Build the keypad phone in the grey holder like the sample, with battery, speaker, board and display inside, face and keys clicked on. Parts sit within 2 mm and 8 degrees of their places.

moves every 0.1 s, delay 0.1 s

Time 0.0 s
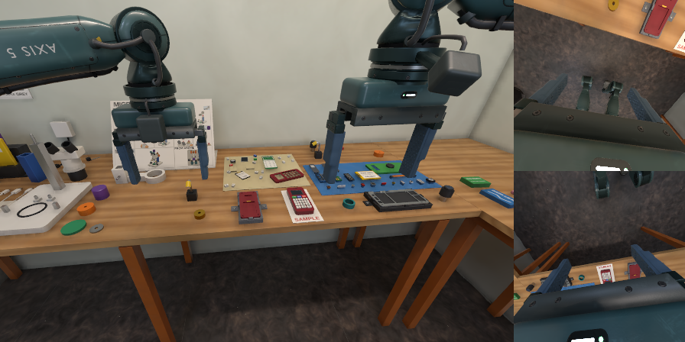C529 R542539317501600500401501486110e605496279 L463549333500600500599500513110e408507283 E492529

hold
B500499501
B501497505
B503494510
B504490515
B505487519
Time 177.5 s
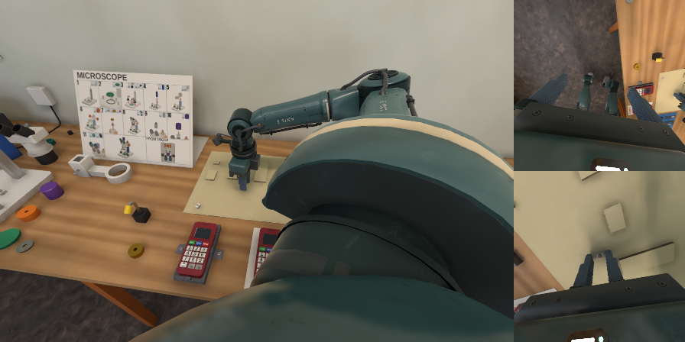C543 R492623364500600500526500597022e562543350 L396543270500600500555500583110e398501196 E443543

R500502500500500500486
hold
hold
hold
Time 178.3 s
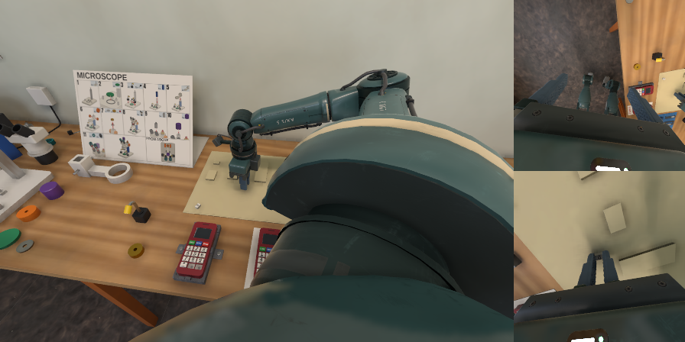C543 R492622364500600500526500597013e562543350 L396543270500600500555500583110e398501196 E443543

R484478463500471499500
R478488450500461499500
R475496443499456500500e476509510
R475500440499453500500e468515510
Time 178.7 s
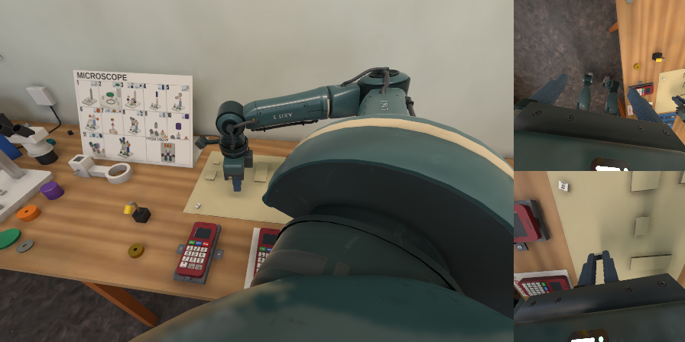C543 R486612351501600500490500599013e560544351 L396543270500600500555500583110e398501196 E443543

R474500440500453500500e461518511
R475502439500454500500
R474500440500454500500
R475500441499455500500
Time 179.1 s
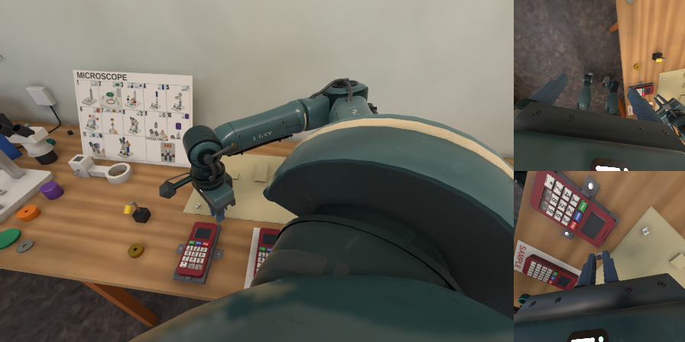C543 R476612325500600501428500570013e544551355 L396543270500600500555500583110e398501196 E443543

R477501447499459500500
R483505461499470500500
R490510475500481500500
R496508488500492500500
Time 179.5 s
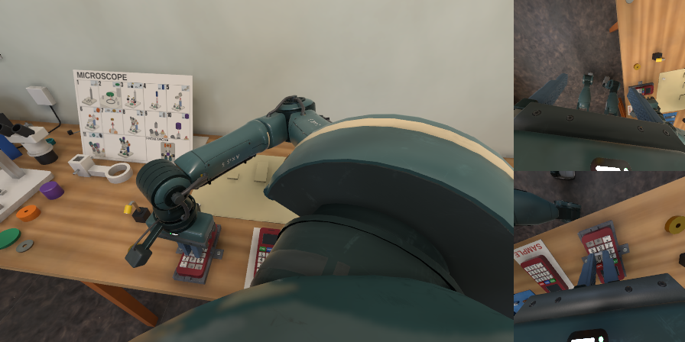C543 R467613304500600501402500519013e521559355 L396543270500600500555500583110e398501196 E443543

R499504497
R500501500499500500500
hold
hold
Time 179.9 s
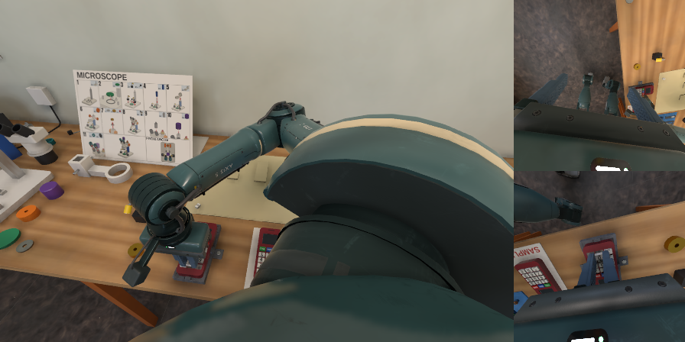C543 R465615300500600500401500511013e518561354 L396543270500600500555500583110e398501196 E443543

R499502501497500504500
R499504500494500506500
R500505500495500505500
R500504500
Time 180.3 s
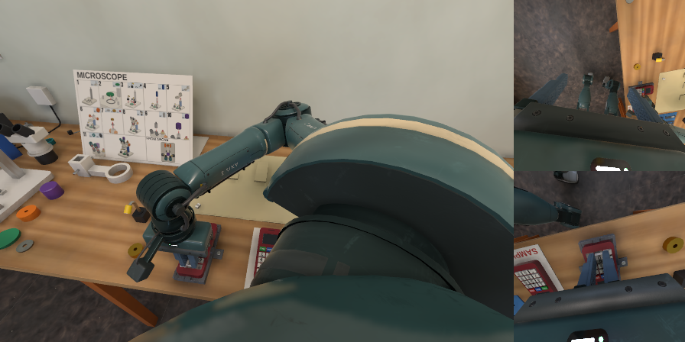C543 R465616300496600496401496511013e522561354 L396543270500600500555500583110e398501196 E443543

R501503501
R502502502501500499500
R501501501504500496500
R500502500506500494500
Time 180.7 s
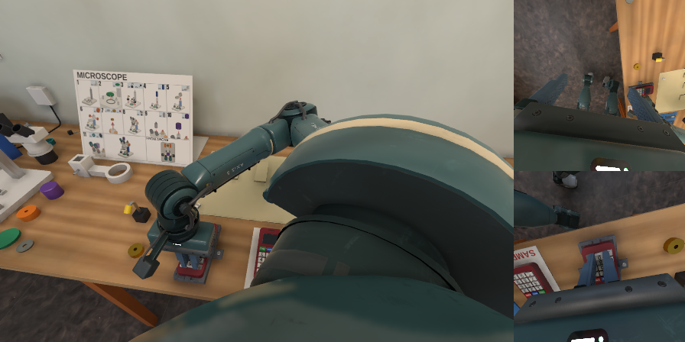C543 R465617301494600494401495511013e524561355 L396543270500600500555500583110e398501196 E443543

R499502500505500495500
hold
hold
R500500500
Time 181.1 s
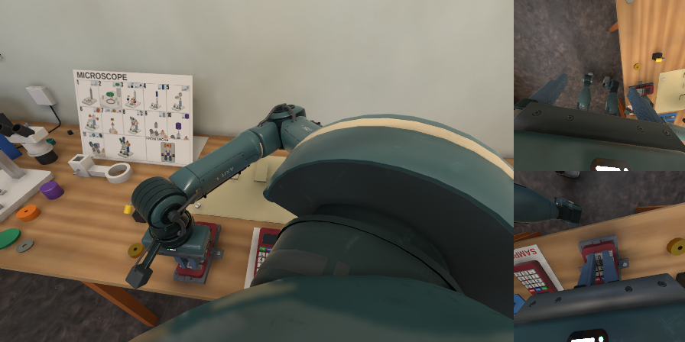C543 R465617300500600500401500511013e518562354 L396543270500600500555500583110e398501196 E443543

R500500500500500500510
R500500500500500500506
hold
hold
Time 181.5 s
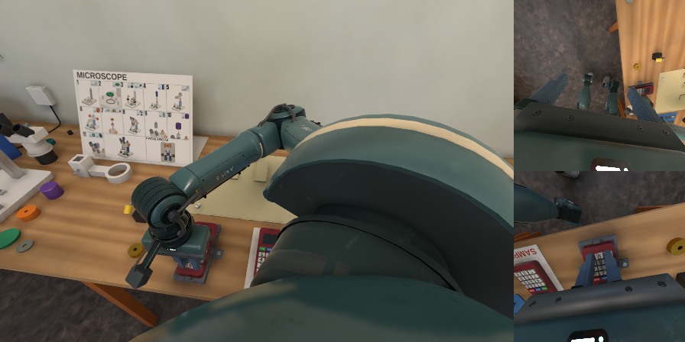C543 R465618300500600500401500511019e518562354 L396543270500600500555500583110e398501196 E443543

hold
R500497500
R500494500500500500488
hold
hold
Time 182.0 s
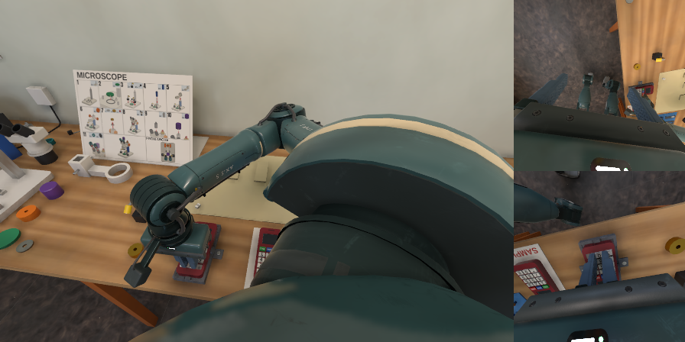C543 R465616301500600500401500511005e518562354 L396543270500600500555500583110e398501196 E443543

R500500500
hold
R500504500
R500508500
R500509500
R500507500
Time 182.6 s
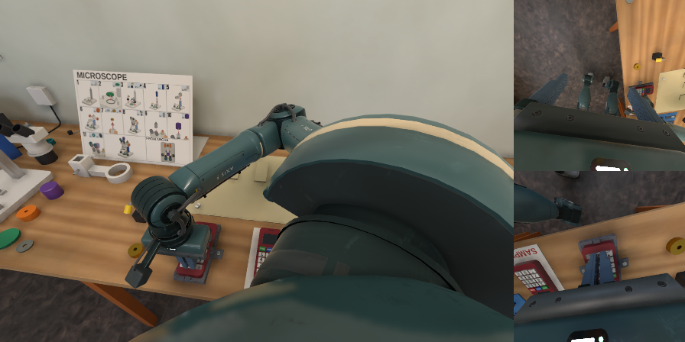C543 R465617301500600500401500511005e518562354 L396543270500600500555500583110e398501196 E443543

hold
hold
hold
R500497502
R499488508500502500500
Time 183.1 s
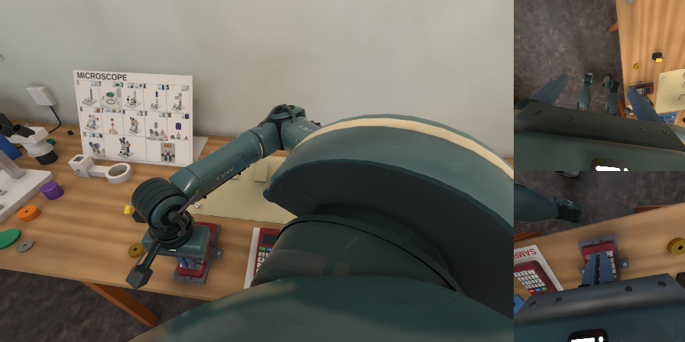C543 R465618301500600501401500511005e518562354 L396543270500600500555500583110e398501196 E443543

R497487524500506500500
R495492539500509500514
R493498549500511500500
R492499553500513500500
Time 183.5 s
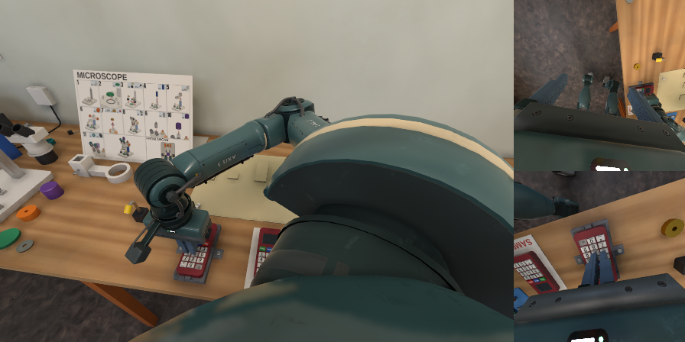C543 R464614310500600500402500518005e524558355 L396543270500600500555500583110e398501196 E443543

R492500555500513500500
R493500555500513500500e513488502
R493501550500512500500e507492501
R494504543500511500500e504498500
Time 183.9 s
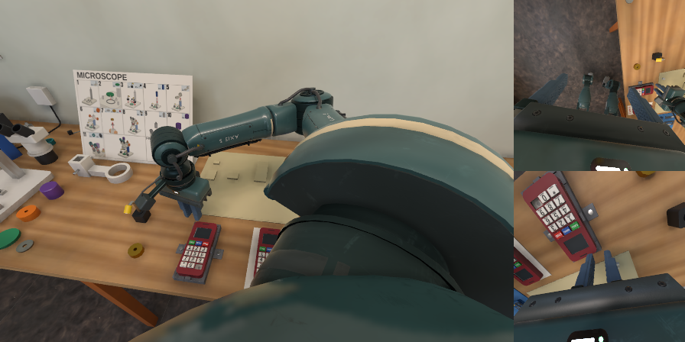C543 R461614333501600500407501537019e532554356 L396543270500600500555500583110e398501196 E443543

R496512527e501501500
R498516512501502501500e500504499
R499512502
hold
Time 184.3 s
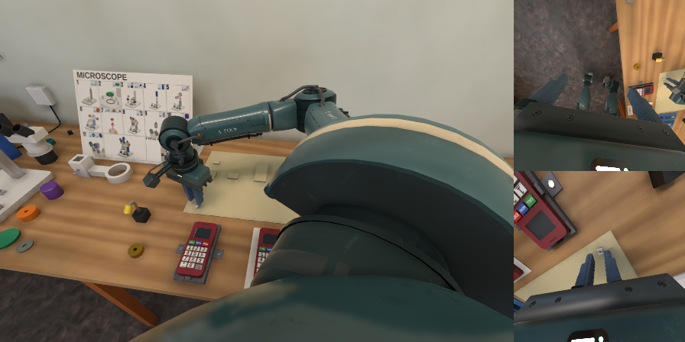C543 R459618345501600500411501546019e532554356 L396543270500600500555500583110e398501196 E443543

hold
hold
R500500500
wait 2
R500506500
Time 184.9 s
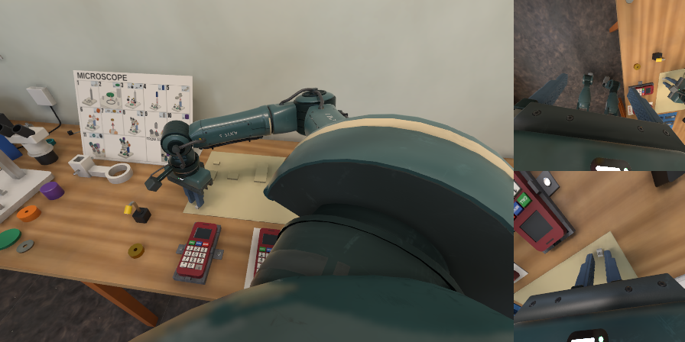C543 R459620345500600500411500546019e532555356 L396543270500600500555500583110e398501196 E443543

R500510500
R500510500
R500507501
R500504500
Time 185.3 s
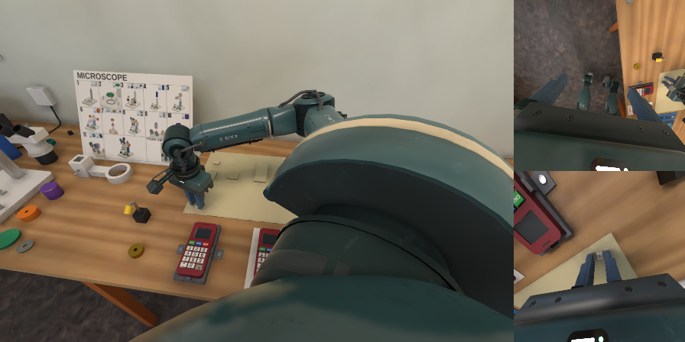C543 R459623345500600500411500546019e532556356 L396543270500600500555500583110e398501196 E443543

R500502500500500500488
hold
hold
hold
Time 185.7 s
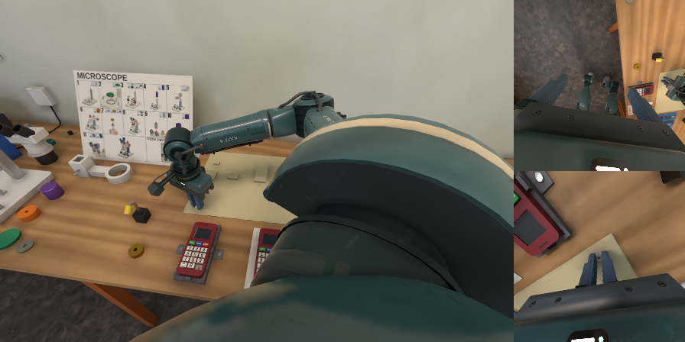C543 R459624346500600500411500546010e532556356 L396543270500600500555500583110e398501196 E443543

R500498500
R500487499500500500497
R500475497500498500500
R503472487500485500500
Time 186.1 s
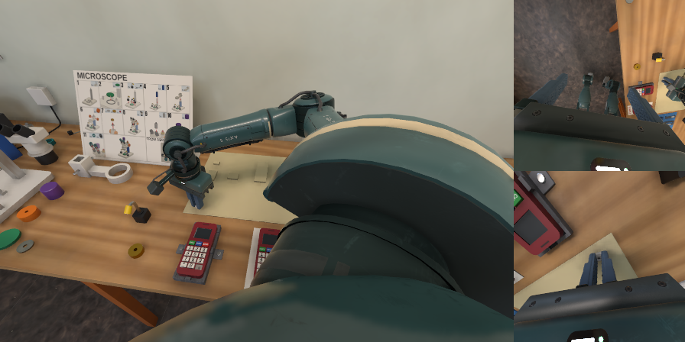C543 R459622345500600500411500546009e532556356 L396543270500600500555500583110e398501196 E443543

R506477475500469500500
R508487465500456500500
R510496459500450500500
R511501456500447499500
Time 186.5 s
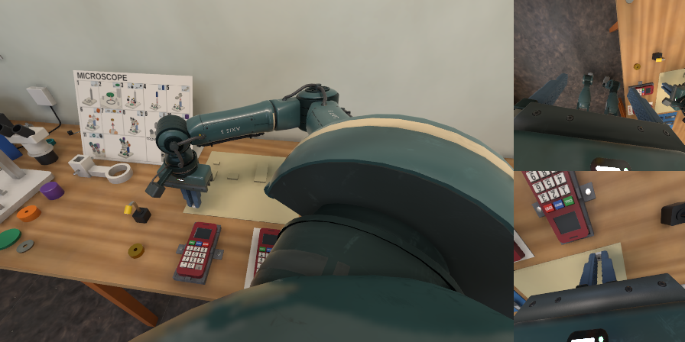C543 R461612336500600500400500507009e533553356 L396543270500600500555500583110e398501196 E443543

R511501456500446499500e489501500
R510500455500446499500e486501501
R509500456500447500500e483503500
R510501457500448500500
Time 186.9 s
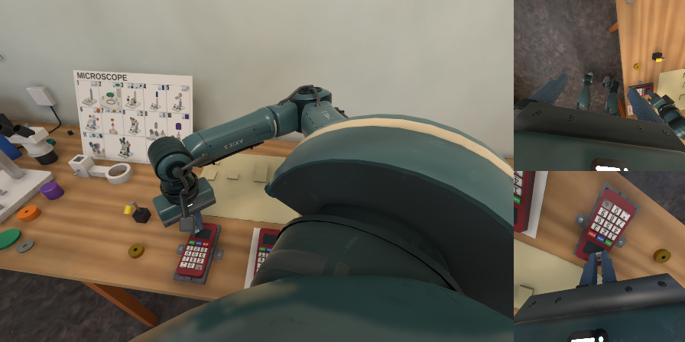C543 R466612315500600501431501428009e527554356 L396543270500600500555500583110e398501196 E443543

R509501461499453500500
R506505472499466500500
R504510483500480500500
R502508492500491499500
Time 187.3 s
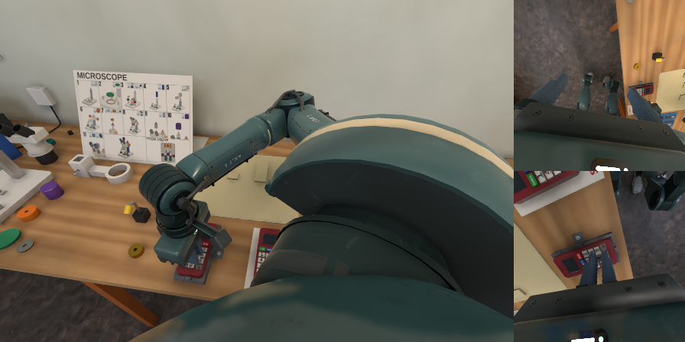C543 R469614301500600500484500401009e520557355 L396543270500600500555500583110e398501196 E443543

hold
R500501501500500500500
hold
R500500500
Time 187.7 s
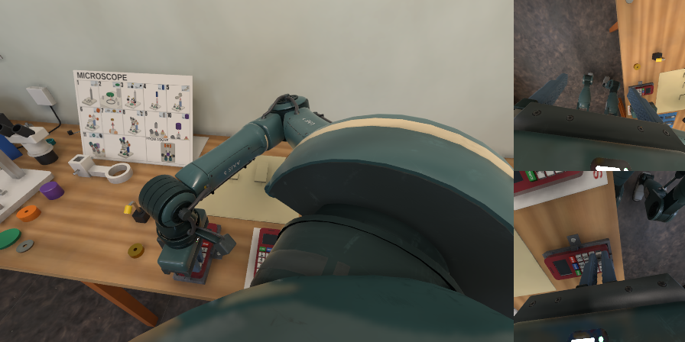C543 R470615300500600500489500401009e520557355 L396543270500600500555500583110e398501196 E443543

hold
hold
hold
R499502501496500503500
R499504501494501506500
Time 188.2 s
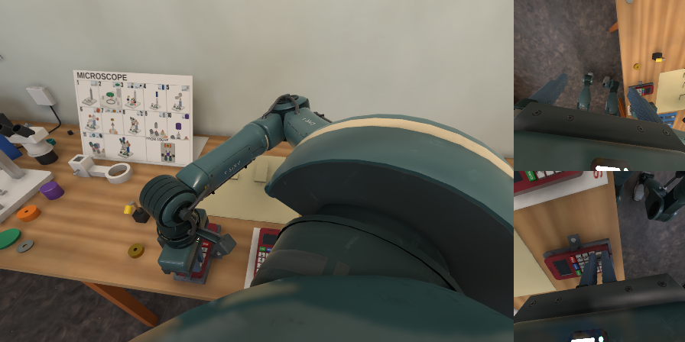C543 R470615300499600498489498401009e522557355 L396543270500600500555500583110e398501196 E443543

R500505501495501505500
R500505501
R501503501
R502501501501500499500
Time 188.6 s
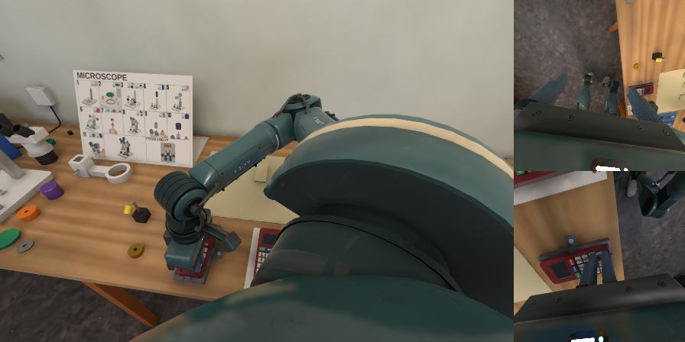C543 R469617300494600494488493401009e526557356 L396543270500600500555500583110e398501196 E443543

R501501500504500497500
R499502500506500494500
R499502500505500495500
hold
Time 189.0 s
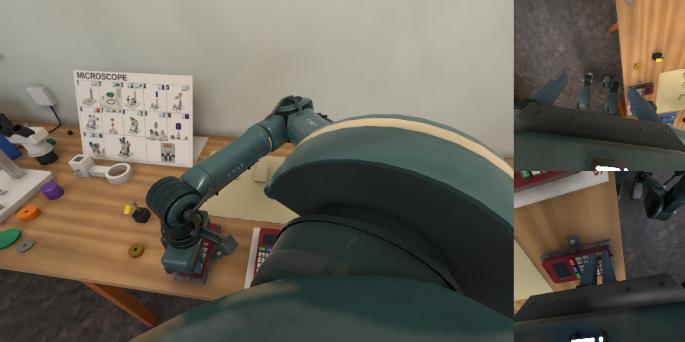C543 R470618300500600500488500401009e521559355 L396543270500600500555500583110e398501196 E443543

hold
R500500500500500500506
hold
hold
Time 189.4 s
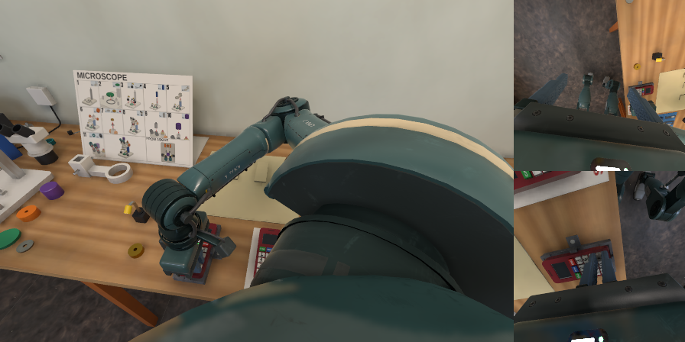C543 R470618300500600500488501401015e520559355 L396543270500600500555500583110e398501196 E443543

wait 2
R500497500
R500495500500499500492
R500496500
R500498500
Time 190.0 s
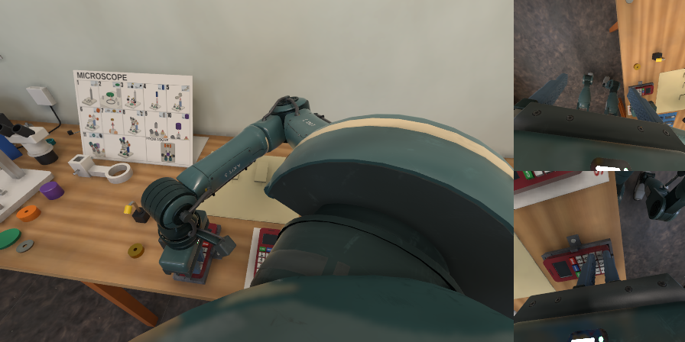C543 R470617300500600501489501401013e520558355 L396543270500600500555500583110e398501196 E443543

hold
hold
R500504500
R500508500
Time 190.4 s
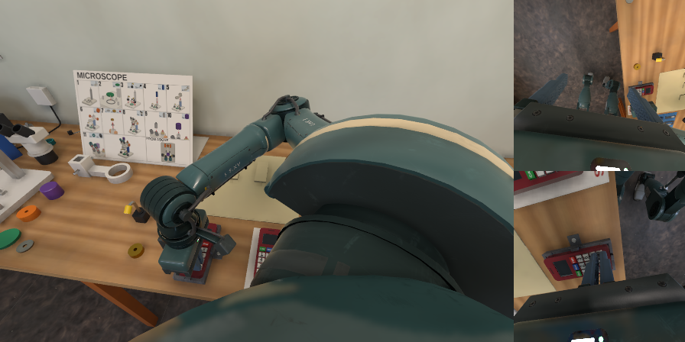C543 R470616300500600500489501401004e520558355 L396543270500600500555500583110e398501196 E443543

R500509500
R500507500
hold
hold
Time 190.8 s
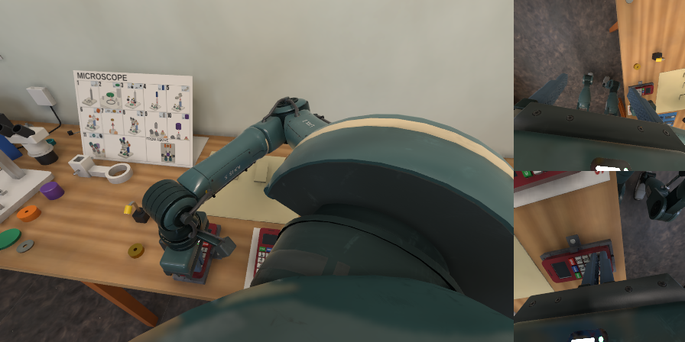C543 R469618300500600501489501401004e520559355 L396543270500600500555500583110e398501196 E443543

hold
R500495500
R499482501499500500540
R492467508499500500540
R486459516500500500540
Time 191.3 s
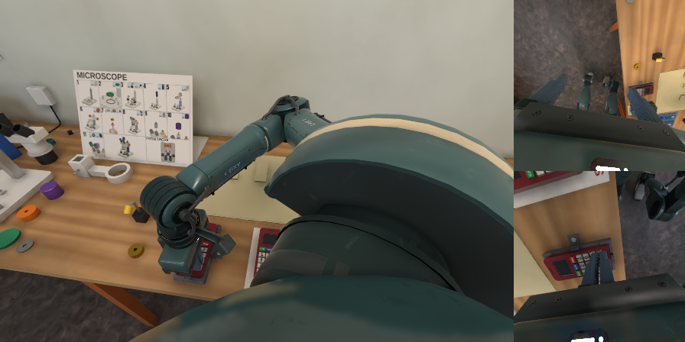C543 R469615300500600500489500401006e520557355 L396543270500600500555500583110e398501196 E443543

R480461522500500500540
R478467525500500500540
R481475522500500500540
R486482515500500500538
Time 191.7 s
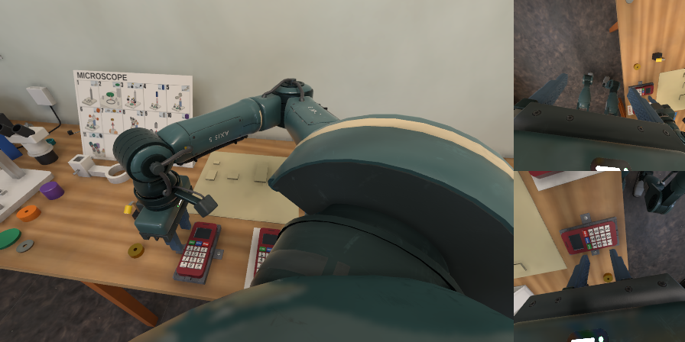C543 R462599309500600500489500401042e519549357 L396543270500600500555500583110e398501196 E443543

R492490508
hold
hold
hold
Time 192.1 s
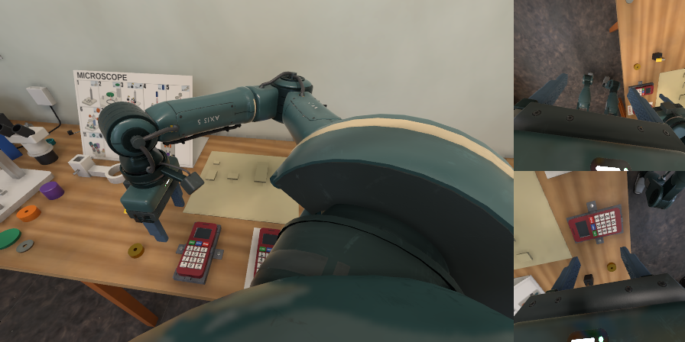C543 R458594313500600500489500401078e518547357 L396543270500600500555500583110e398501196 E443543

hold
hold
hold
hold
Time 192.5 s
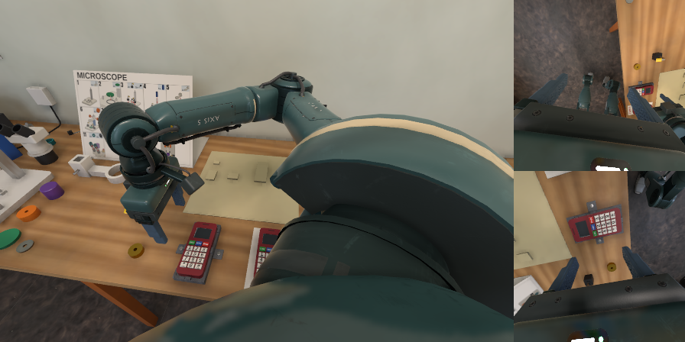C543 R458594313500600500489500401080e518547357 L396543270500600500555500583110e398501196 E443543

hold
hold
hold
hold
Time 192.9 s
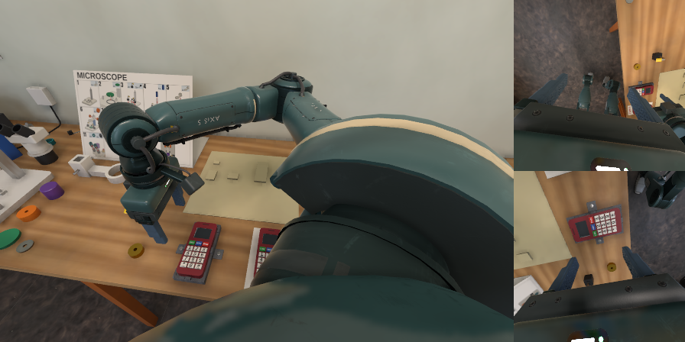C543 R458594313500600500489500401080e518547357 L396543270500600500555500583110e398501196 E443543

done
